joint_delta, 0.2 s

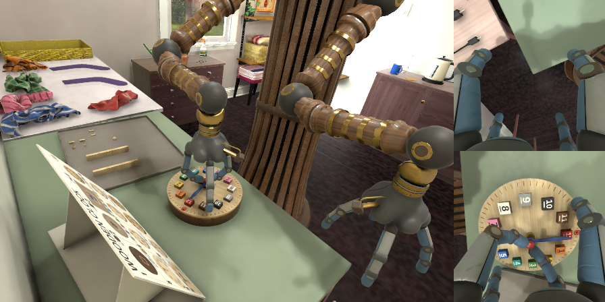R joints 31 54 -89 93 54 -92 112, 642 -44 72, 0 0 -100, 64 -77 0, 12, tips 0 -16 162, 116 0 177, 1 15 163, -116 0 177. L joints -30 45 78 98 -45 -104 33, 629 439 106, 0 0 -100, 0 -100 0, 195, tips 0 110 179, 110 0 179, 0 -110 179, -110 0 179. Torso joints 432. Base. Camera 1187 285 603, -76 -37 -54, -50 86 10

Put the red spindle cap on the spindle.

R499500501500500499500503t500499499i500500500m500501499r500500500 B500500500
